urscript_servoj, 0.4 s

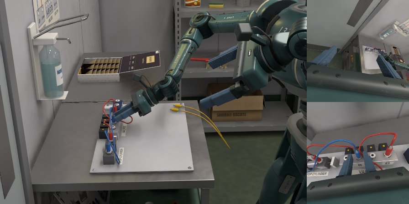R joints 79 45 -116 96 -4 -45 -71, 610 -226 72, 87 6 -48, 7 -100 -1, 29. L joints 4 72 50 106 -75 90 10, 394 444 446, 73 -44 -53, -27 -89 37, 110. Torso joints 467. Base. Camera 554 1345 795, -4 -92 -39, -100 6 -3
servoj([1.3724, 0.7919, -2.0242, 1.6796, -0.0618, -0.7862, -1.2421]) # right
rq_move(189) # right
servoj([0.0644, 1.2556, 0.8680, 1.8561, -1.3135, 1.5729, 0.1829]) # left
rq_move(0) # left
set_torso([0.467])
set_base([0.000, 0.000, 0.0000])

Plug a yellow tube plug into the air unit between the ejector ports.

servoj([1.3581, 0.9414, -1.9498, 1.9134, 0.0042, -0.8996, -1.1099]) # right
set_base([0.000, 0.000, -0.0001])
